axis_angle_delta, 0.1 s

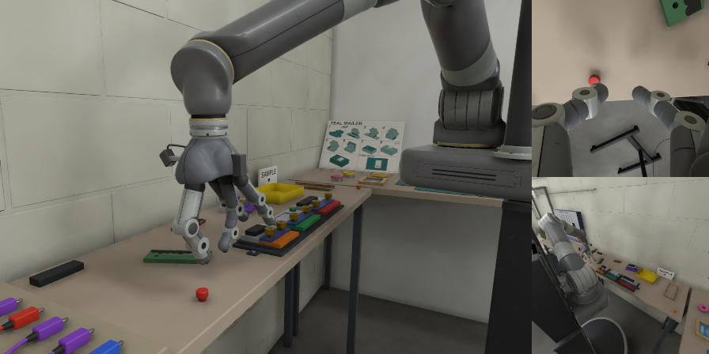R 296 591 878, 0 -4 -100, 13 -99 4, 29, tips 0 -27 176, 30 123 159, 0 25 178, -30 124 157. Base. Camera -129 963 1085, 64 -75 -17, -76 -65 1

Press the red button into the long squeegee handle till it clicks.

position: -1.4 3.3 -1.3; rotation: 0.72 0.12 -0.68 0.8; gripper: 3.0; thumb: 0.0 0.0 0.0; index: 0.0 0.3 -0.3; middle: 0.0 0.1 0.0; ring: 0.0 0.0 0.0
base: 0.0 0.0 0.0
